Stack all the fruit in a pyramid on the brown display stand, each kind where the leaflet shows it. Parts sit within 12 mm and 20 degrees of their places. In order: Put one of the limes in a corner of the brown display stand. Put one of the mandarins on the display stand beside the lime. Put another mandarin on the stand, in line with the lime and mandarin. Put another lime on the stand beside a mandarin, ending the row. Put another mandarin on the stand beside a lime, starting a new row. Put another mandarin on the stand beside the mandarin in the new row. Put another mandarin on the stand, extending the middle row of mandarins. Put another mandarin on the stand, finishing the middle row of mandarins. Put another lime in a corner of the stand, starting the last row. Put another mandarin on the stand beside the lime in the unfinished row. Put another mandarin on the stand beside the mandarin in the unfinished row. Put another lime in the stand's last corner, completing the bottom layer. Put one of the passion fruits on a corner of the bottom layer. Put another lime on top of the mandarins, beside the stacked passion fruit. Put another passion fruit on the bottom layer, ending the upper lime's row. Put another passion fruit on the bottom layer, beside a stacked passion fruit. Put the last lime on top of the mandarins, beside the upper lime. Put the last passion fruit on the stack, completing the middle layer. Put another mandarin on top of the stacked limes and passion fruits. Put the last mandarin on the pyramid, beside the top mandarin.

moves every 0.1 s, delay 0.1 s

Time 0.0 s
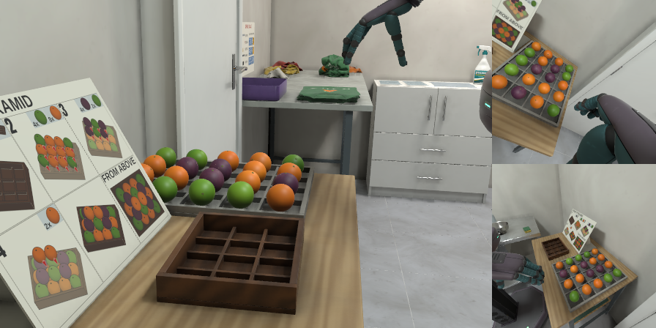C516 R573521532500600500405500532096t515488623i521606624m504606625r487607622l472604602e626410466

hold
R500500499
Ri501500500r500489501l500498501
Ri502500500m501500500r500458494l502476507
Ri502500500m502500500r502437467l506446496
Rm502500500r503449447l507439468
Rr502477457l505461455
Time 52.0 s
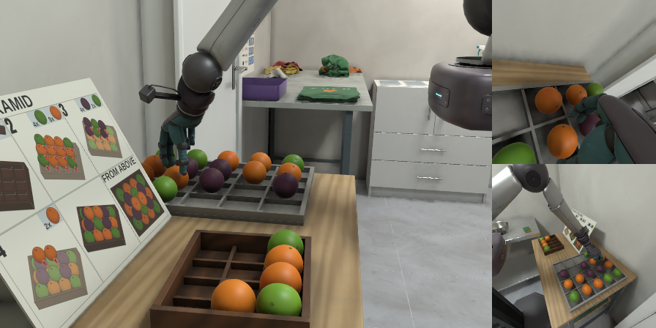C516 R466577519500600500451500587064t515507625i524586625m507587626r490540566l478539560e535455500

Rt500504500i499498500m500498499l500500499
Rt500501500i500499500m500500499l501500500
hold
R501500500t500505500i500494500m500494500
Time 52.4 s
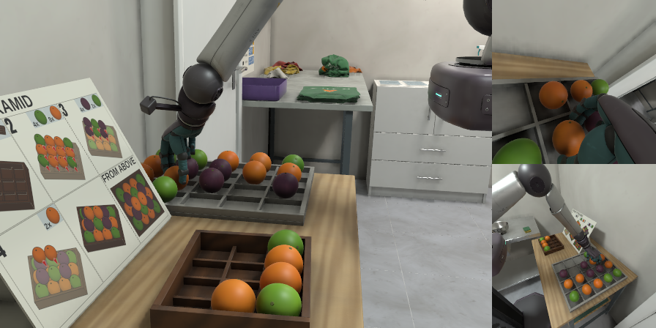C516 R466582519500600500450500587054t515512625i524582625m506581625r490540566l479539559e533458500

Rt500511500i500488500m500489501
Rt500511500i500489500m500489501
Rt500503500i500501500m500501500
R501500500t501509498i499501499m500501498r500500498l500500498
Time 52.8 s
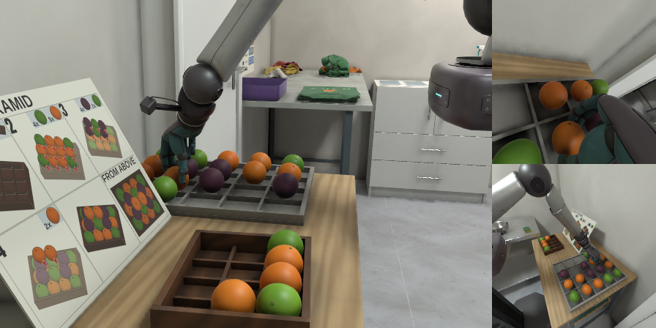C516 R466582519500600500451500587048t515513625i524576626m507577626r490540566l479539560e533458500

Rt502513498i499499499m500498498r500500497
R501498501t501511498i499496499l500500497
R501492501t501511499i499492500m499492499r500500497
R501483500r500500497l501500498
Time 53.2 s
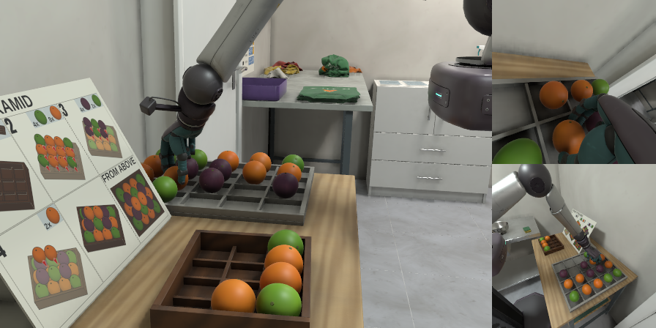C516 R466582519500600500450500587048t515516624i524579625m507579625r490540563l479539557e533458500

R501471500r500500497l501501498
R501460500i500494499r500500497l500501498
R501457500
R501461500m500495499r500501497l500500498
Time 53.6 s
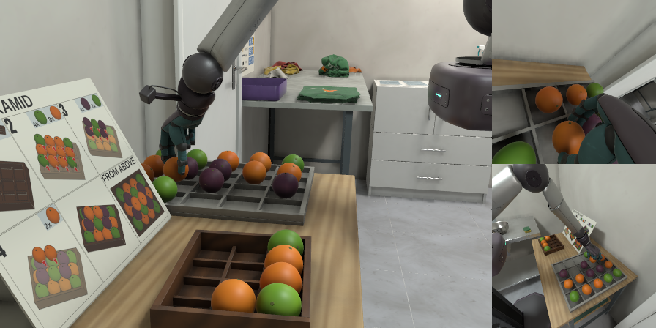C516 R466575519500600500451500587047t515515624i523577626m506577625r490540560l479540555e536453500

R501473500
R501485500t500512498l500501498
hold
Rr499501499l500501498
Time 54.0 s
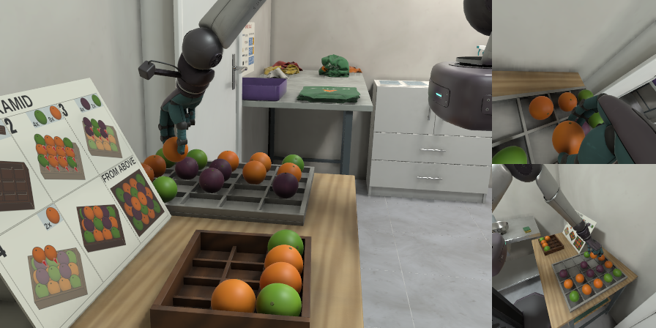C516 R466565519500600500451500587047t515515624i524577625m506577625r491541557l479541553e540447500

hold
hold
R505500488r500502499
R510500474500499500500
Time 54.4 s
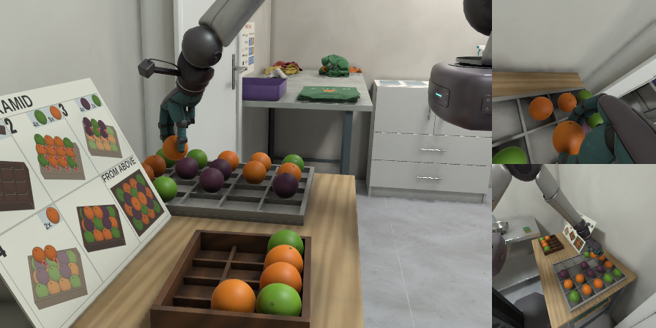C516 R466565519500600500451500587047t515515624i524577625m506577625r490542556l478542551e540446500

R515501455
R519501443500498500500
R522501435500498500500
R524502432500498500500
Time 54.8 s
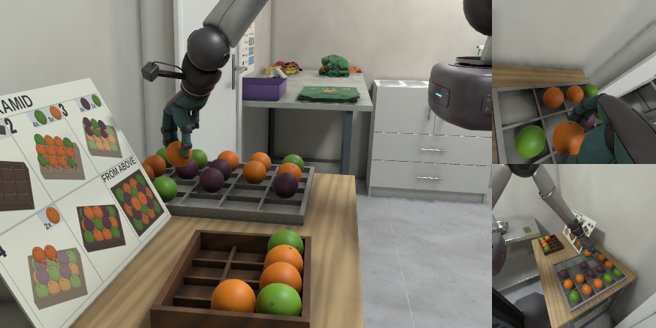C516 R470565505500600500449500586047t515515624i524577625m506578625r490543556l478542551e540444495

R524502431500497500500
R524502430
R524502430500497500500
R524502431500497500500
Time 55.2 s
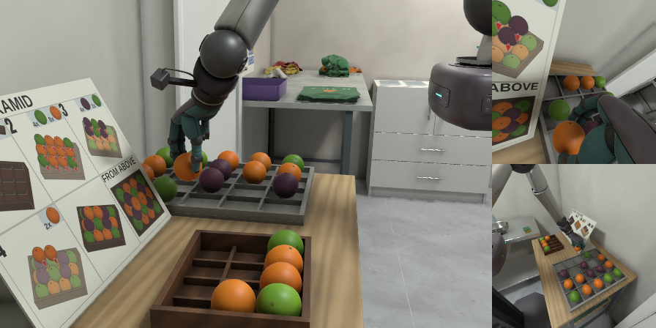C516 R477566483500600500447500585047t515515624i524577625m506578625r490543556l478542551e538441485

R524501431500497500500
R523501431499497500500
R524502431
R524502431499497500500
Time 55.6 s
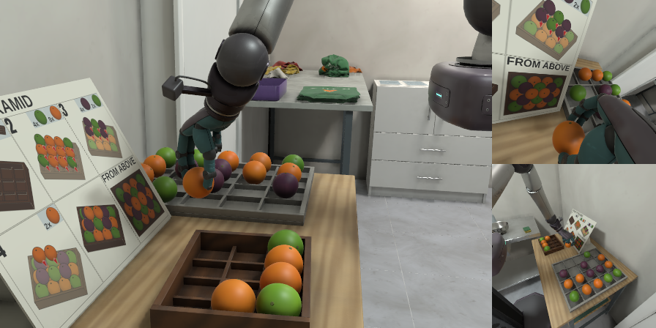C516 R484567461500600500444500583047t515515624i524577625m506578625r490543556l478542551e537441474

R524502432500497500500t500512499i499494499m501494498
R524502431500497499500
R524502431500497499500
R524502431
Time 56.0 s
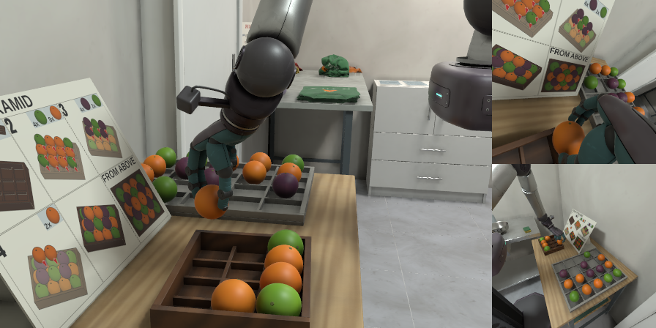C516 R491568438500600500442500581047t514515624i524577625m507577625r490543556l478542551e535443463

R524503432500497500500
R523505433
R521511439
R519518447499498500500
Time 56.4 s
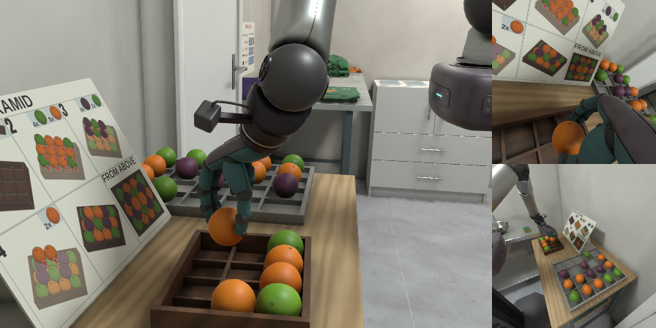C516 R498569417500600500440500580047t514515624i524577625m507577625r490543556l478542551e534448450

R513525464
R509529479
R504526492
R502521498t501509499i500496500m500496499
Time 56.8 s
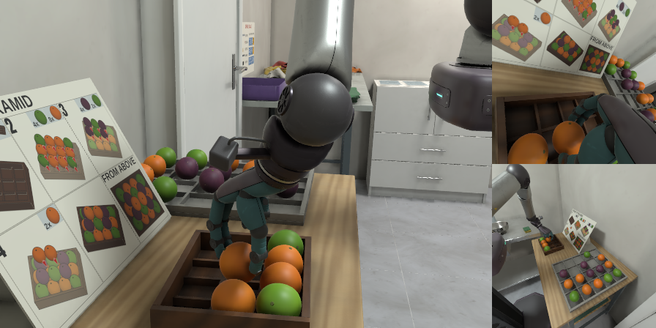C516 R502577405500600500439500579047t514515624i524577625m507577625r490543556l478542551e533456440

R501513500t500503500i500499500m500499500
Rt500499500i500501500m500501500
Rt500497500i500503500m500503500
R501500501t500495500i500505500m500505500
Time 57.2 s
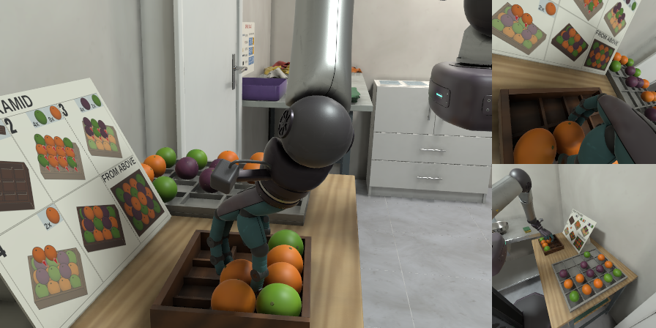C516 R502582404500600500439500579050t514513625i524578625m507579625r490543556l478542551e532460438

Rt500495500i500506500m500505500r500498504l500499504
Rt500498500i500504500r500499503l500499503
Rr500498507l501498506
Rt501501500r500499504l500500503
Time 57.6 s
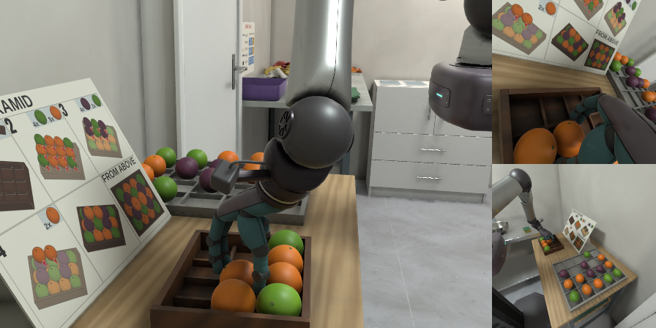C516 R502582404500600500439500579059t514509625i524584626m507584625r490542559l478541554e532460438

R501491501r500500504l500500503
R501478502r500500502l500500502e506483503
R504467513t500497500i500503500m499503500r500500502
R508464532500501500500r500500502
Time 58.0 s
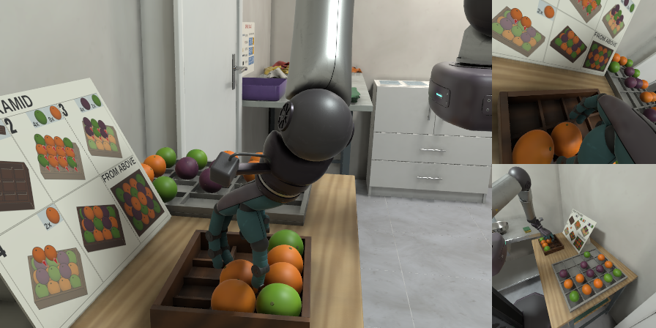C516 R502579405500600499439501579059t515510625i524584626m507584625r490541564l478540558e532459438

R512470553r500500502l500500501
R515479567501502500500m500501500r500499501
R517488574501503500500
R517494576l501499501
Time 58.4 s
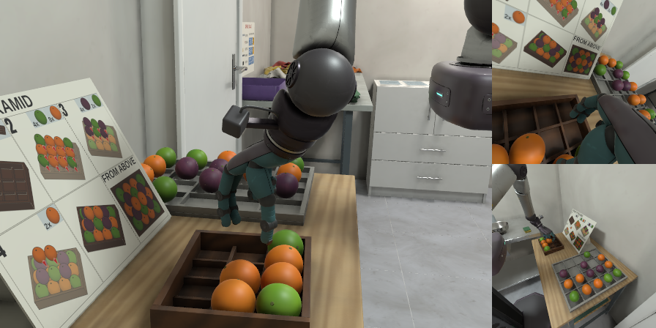C516 R505570420500600500440500580064t515507625i524587626m506587625r490540566l478540559e535447447

R517497576500503500500
R518498577500503500500
R518498576500503500500
R518498577500503500500
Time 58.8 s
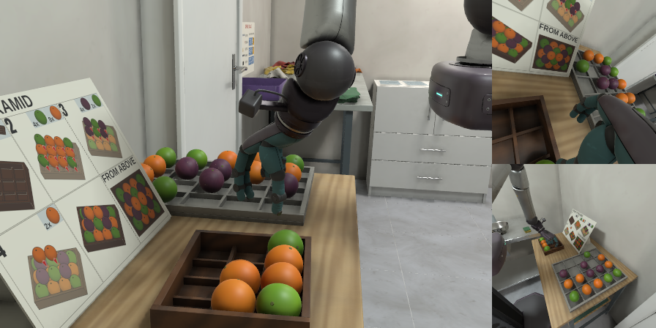C516 R510569444500600500442500582065t515507625i524587626m506587625r490540566l479539560e539439459

R518498577500503500500
R518498577500503500500
R518498576500503500500
R518498576500503500500
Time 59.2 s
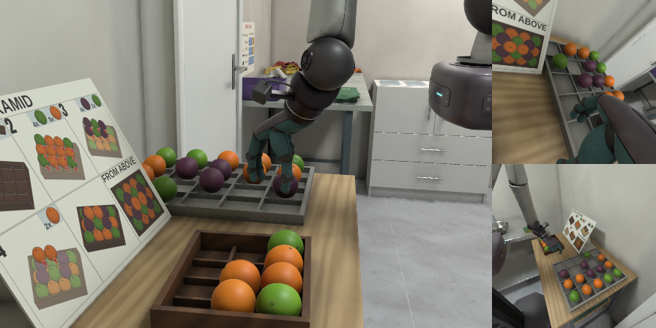C516 R515568468500600500445500583065t515507625i524587626m506587625r490540566l479539560e542433470

R518498576500503500500
R518498576500503500500
R518498576e518495543
R518498576501502500500e520496544
